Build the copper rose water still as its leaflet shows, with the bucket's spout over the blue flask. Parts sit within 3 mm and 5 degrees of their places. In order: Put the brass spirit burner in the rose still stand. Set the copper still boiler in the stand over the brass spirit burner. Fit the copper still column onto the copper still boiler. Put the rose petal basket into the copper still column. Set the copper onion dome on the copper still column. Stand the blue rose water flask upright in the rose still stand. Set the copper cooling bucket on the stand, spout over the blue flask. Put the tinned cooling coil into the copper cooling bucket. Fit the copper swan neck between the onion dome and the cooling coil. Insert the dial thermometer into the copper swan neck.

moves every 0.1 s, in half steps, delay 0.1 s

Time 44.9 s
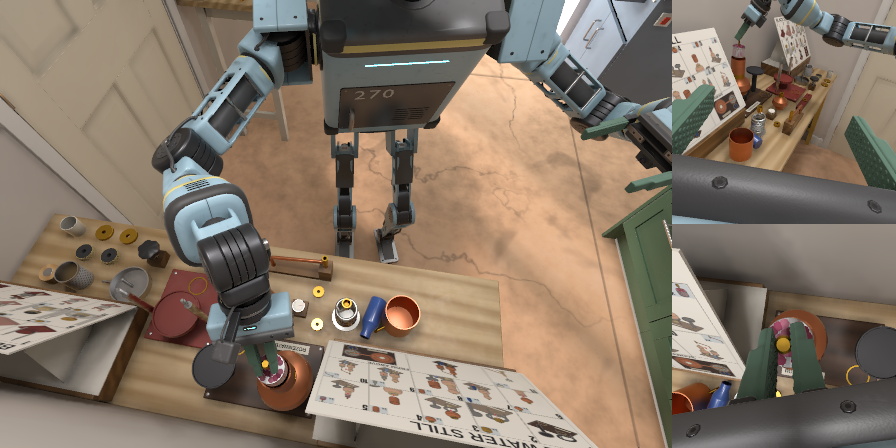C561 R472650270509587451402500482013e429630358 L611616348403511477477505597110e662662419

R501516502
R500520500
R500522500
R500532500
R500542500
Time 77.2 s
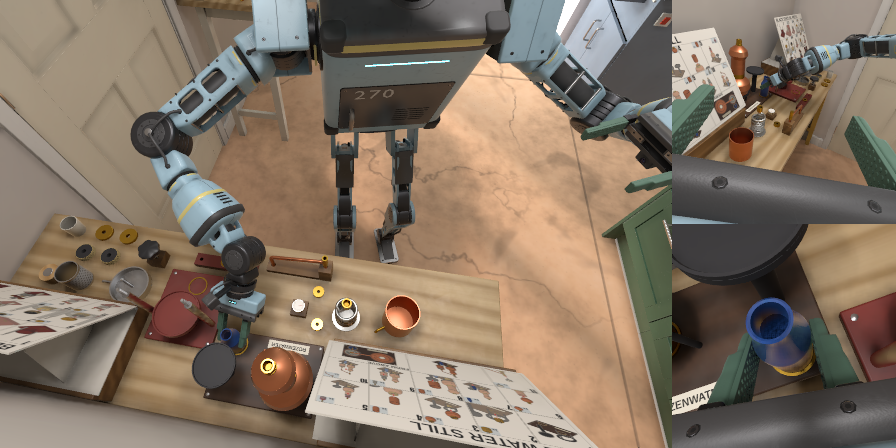C561 R439711293480572434405501530042e404644385 L610616348403511477477505597110e662662419

R500506500
hold
hold
R501504502502500499515
hold
R500502500
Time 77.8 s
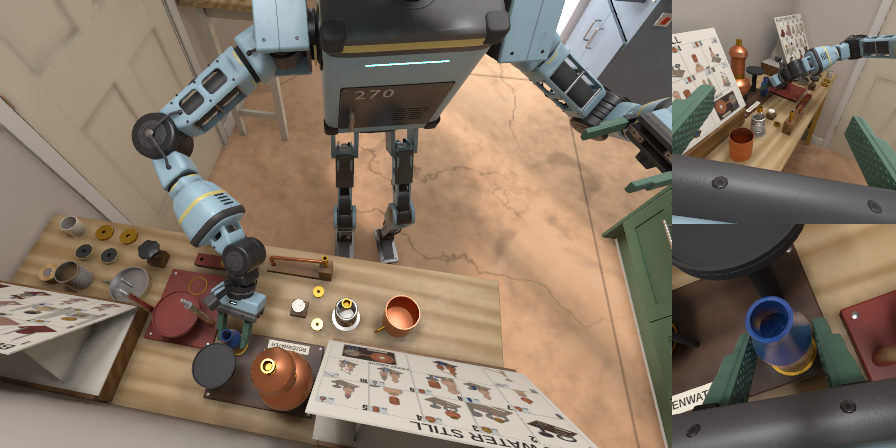C561 R439712293480572434405501530054e404645385 L610616348403511477477505597110e662662419

hold
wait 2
R503482507
R506464517
R513450529500496500500
R526448538502488499540e476468520
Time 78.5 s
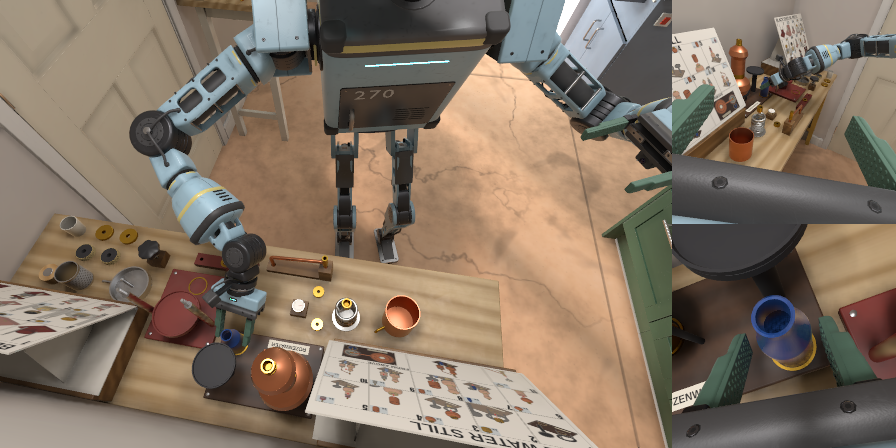C561 R440710294480572434405501530057e403643386 L610616348403511477477505597110e662662419

R547458551504478498540e477470522
R564472559504468500540e481478520
R571486558504464500529
R572490551506464499500
R571492540506462499500
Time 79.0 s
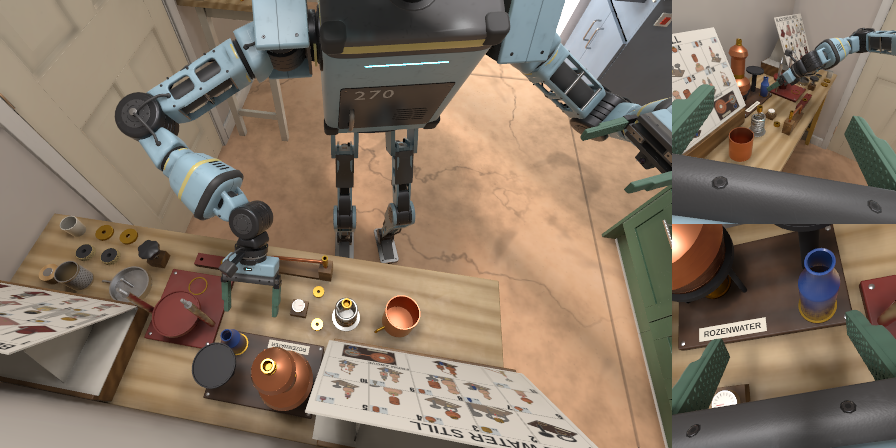C561 R453699308495574433400501508105e397637392 L611617348403511477477505597110e662662419

R573492530504462500500
R574492521505464502500
R573492515507464501500
R572492509507464501500e517494470
R571492505505464502500
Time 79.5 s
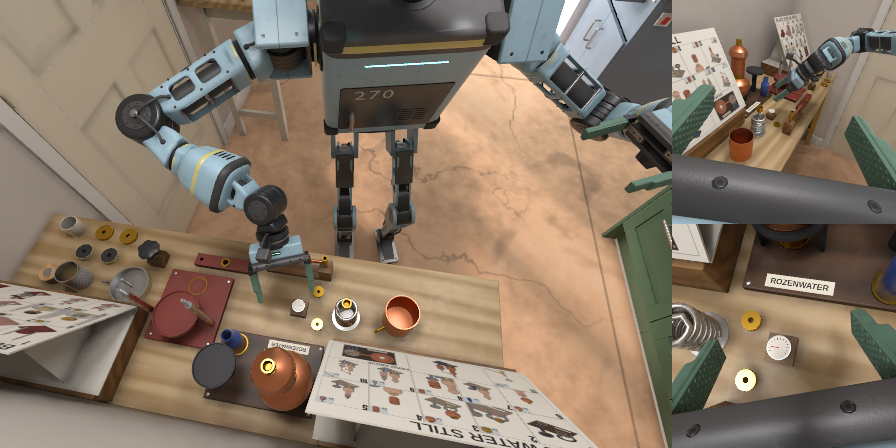C561 R472696317517578439404501474106e399637390 L610616348403511477477505597110e662662419

R571490501505464502500
R570492499505462502500
R568488495503462503500
R568490495503464503500
R569490493504464505500e539492451
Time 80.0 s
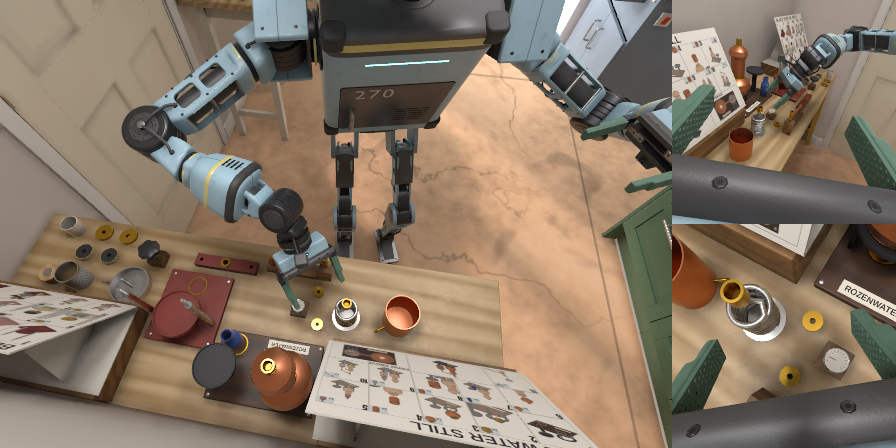C561 R491694317534581452418500442106e405636380 L610616348403511477477505597110e662662419

R571490492504464505500e543488450
R572490489504464505500
R574492488504464505500
R576496489504464505500
R579500490503464503500
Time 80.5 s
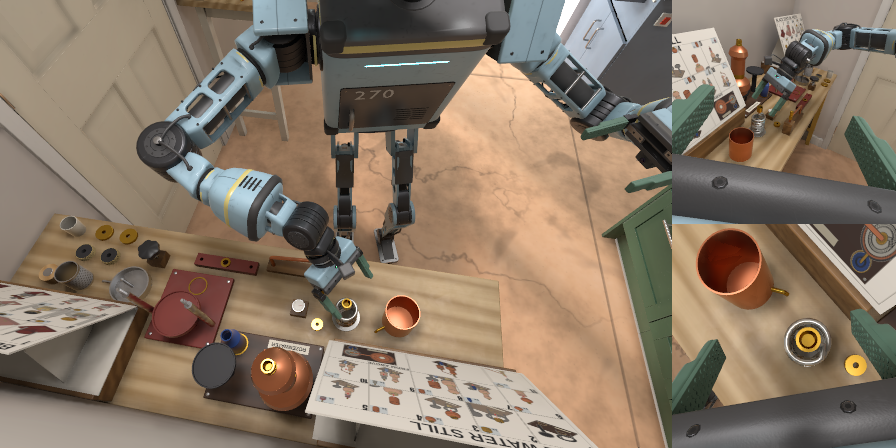C561 R510691314544584469442500418106e418635366 L610616348403511477477505597110e662662419

R582510487502464504500
R577520487500468504500e577504461
R554530493500476504500
R527532496501484502500
R508524498
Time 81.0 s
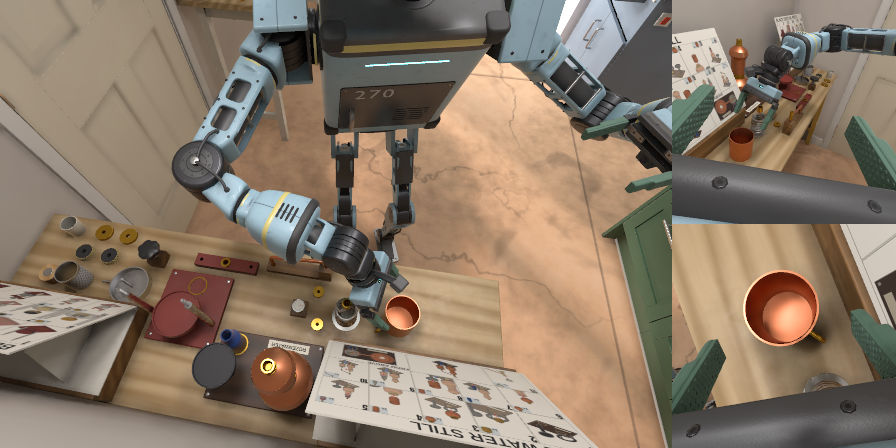C561 R529694311548586483468500405106e436636356 L611616348403511477477505597110e662661419

R502506499500498500500
hold
hold
R504514498
R509528496500498500500
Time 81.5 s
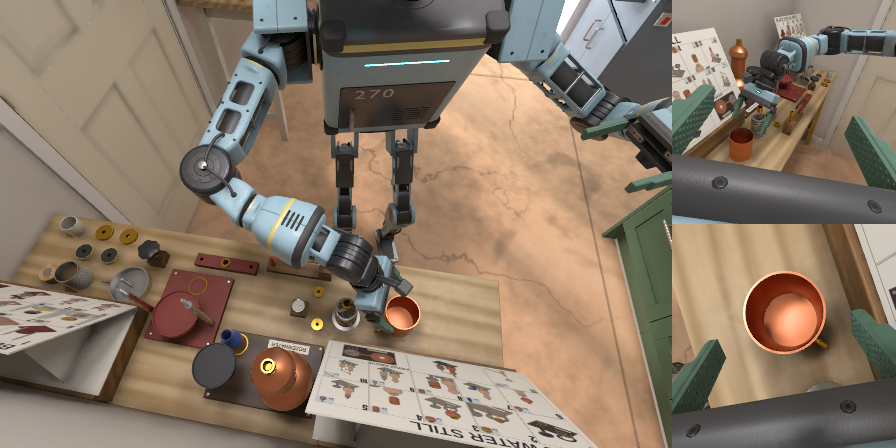C561 R531698311548587487473500404106e438638355 L611616348403511477477505597110e662661419

R518540496
R523544496500496500500
R522544494
R520540495
R518530496
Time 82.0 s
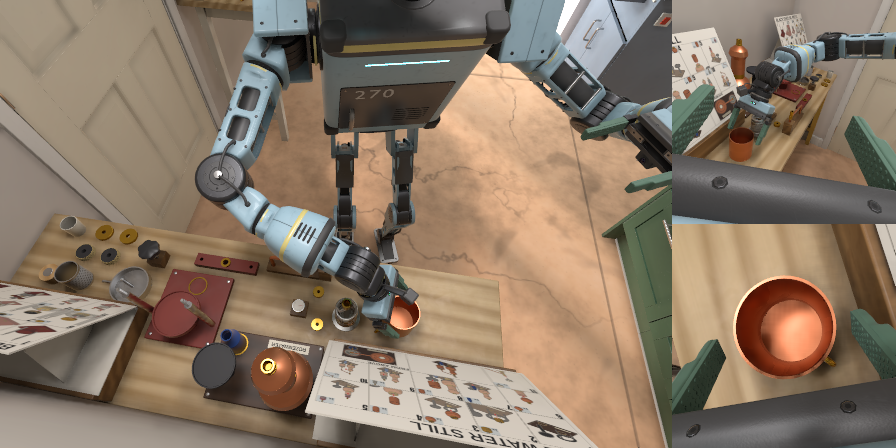C561 R535707310549586488475500403106e444643355 L611616348403511477477505597110e662661419

R512520497
R505512498
hold
hold
R500498500500500500460
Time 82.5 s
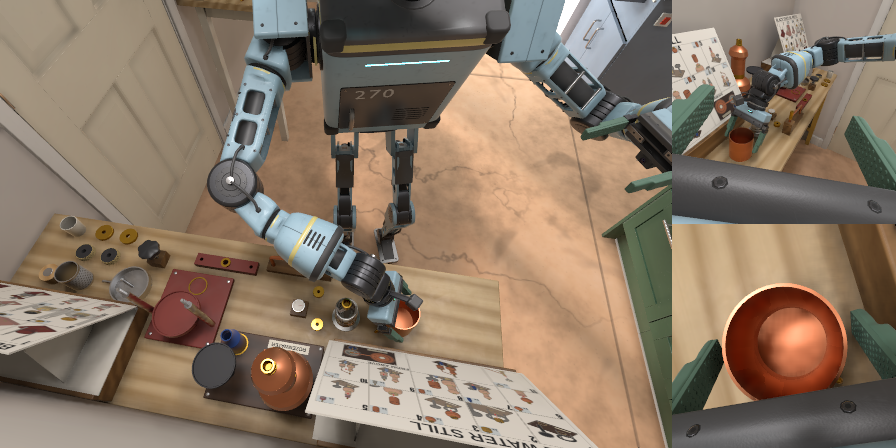C561 R539713309549586488475500403106e448646355 L610616348403511477477505597110e662661419

R500498500500500500460
R500498500500500500460
R500500500500500500460
R500500500500500500490
R500500500500500500490
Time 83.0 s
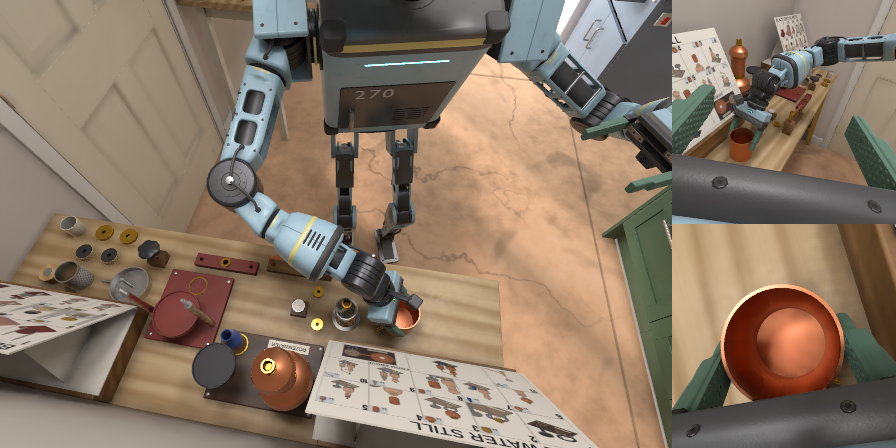C561 R539713309549586488475500403079e448646355 L610616348403511477477505597110e662661419

R500500500500500500490
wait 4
R500482500
R500460500500502500500
R499436498500508500500
R495424498500516500500
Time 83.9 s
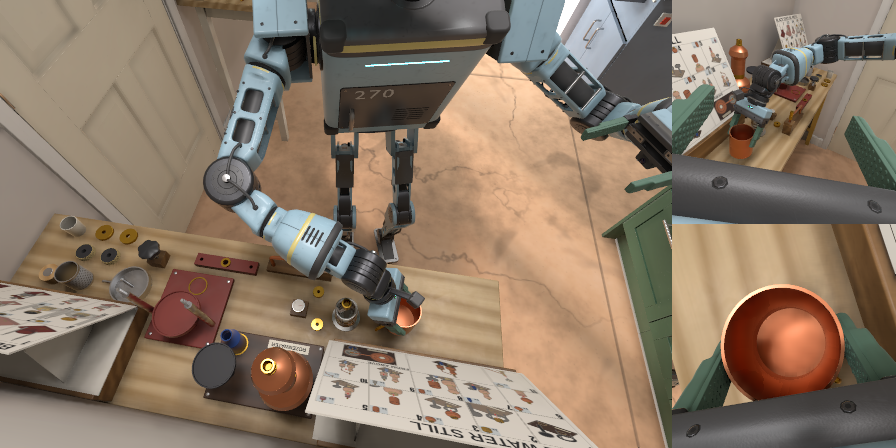C561 R539707309548587487474500404079e447644354 L611616348403511477477505597110e662662419

R488412497500526500500
R478408495500532500500
R466416493499536498500e465452501
R455428492500538500500
R446442492500536500500
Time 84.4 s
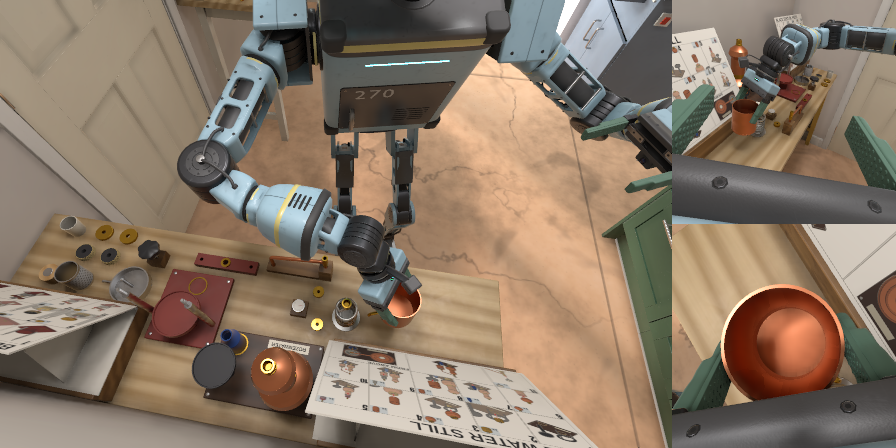C561 R532685308543586474448500414079e439632354 L611617348403511477477505597110e662662419

R439452493500536500500
R436464494500538500500
R433468493500538500500
R433478493500536500500
R433484493500536500500
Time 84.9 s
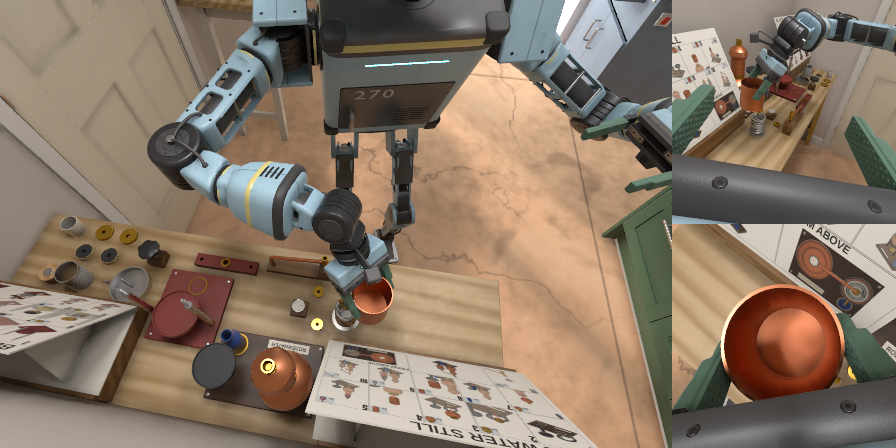C561 R517675306533587462424500435079e428626358 L610616348403511477477505597110e662662419

R431488494500536500500e465488520
R431490494500536500500e467486519
R431494494500536500500
R432498496500536500500
R433498493500538500500
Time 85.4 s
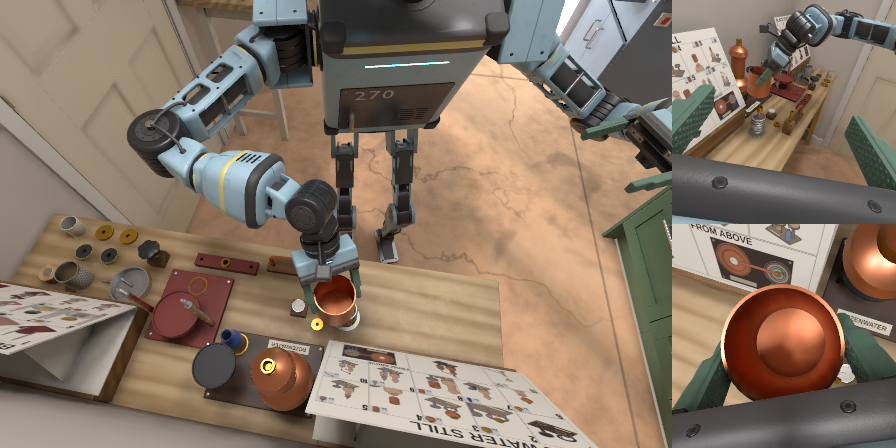C561 R497672304517586453406500467079e419624363 L610616348403511477477505597110e662662419

R433498493500538500500
R432496491500536500500
R432496491500536500500
R431498490500536500500e486490513
R431498488500538500500
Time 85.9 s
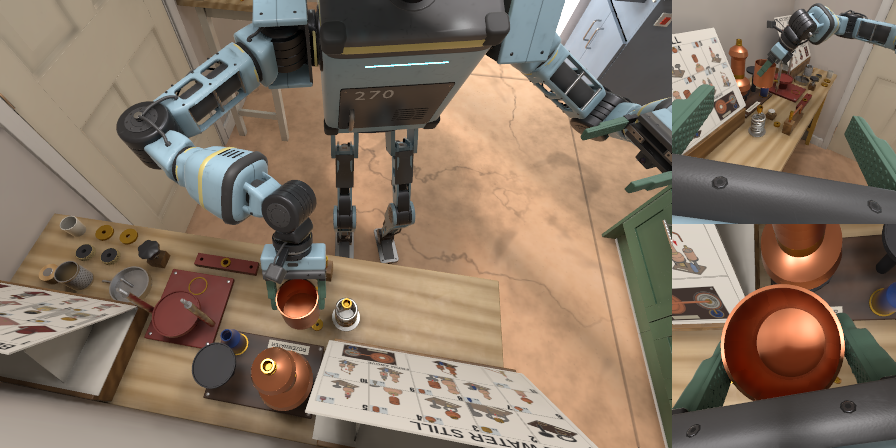C561 R479671302500587450400500502079e413624369 L610616348403511477477505597110e662662419

R432496485500538500500
R432498485500536500500
R432496481500536500500
R429496475500536500500
R431498470500536500500
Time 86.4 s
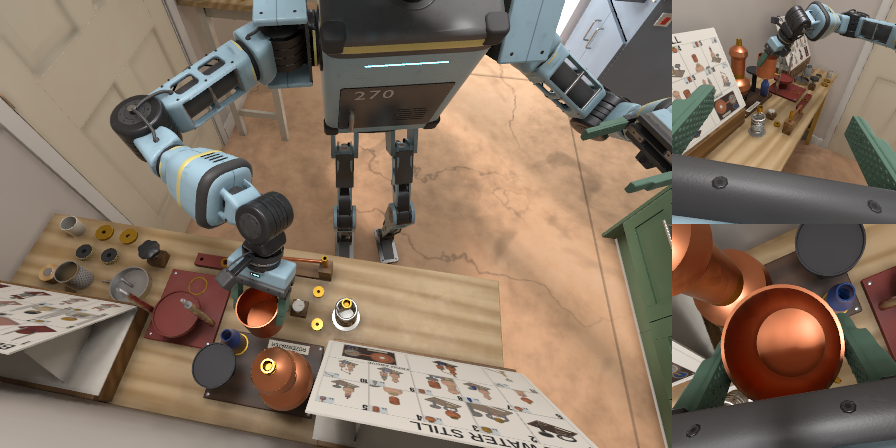C561 R462671298484587453405500533079e409623372 L610616348403511477477505597110e662662419

R432498463500538500500
R436498452500538500500
R439500444500536500500e528494474
R441510439500534500500
R445518442498530501500
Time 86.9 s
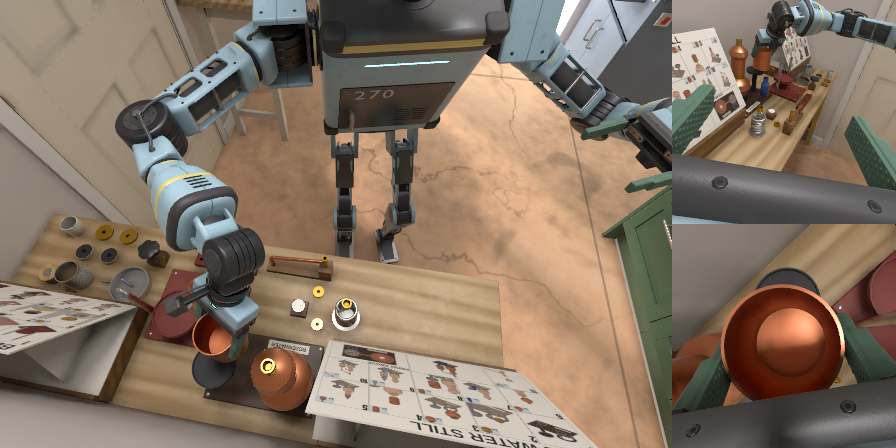C561 R442671284468587463425500566079e413623368 L610616348403511477477505597110e662662419

R463532462499522503500
R483532482499514503500
R496522495
R500506500500500500500
hold
